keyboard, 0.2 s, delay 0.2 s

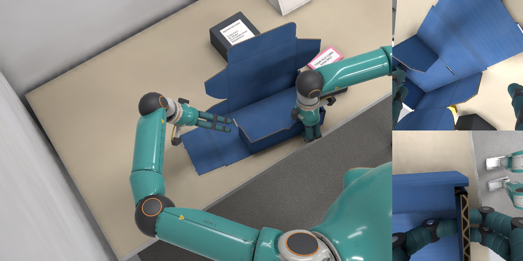R 186 1510 795, 2 100 -6, 39 -6 -92, 0, tips 0 -7 127, 12 8 129, -12 9 129. L -98 1419 790, 49 83 26, -84 37 41, 126, tips 0 75 146, 12 -74 146, -12 -73 147. Base. Camera 2315, -8 88 47, 100 9 0

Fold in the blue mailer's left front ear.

L> d3 w5 i2 e1 l4
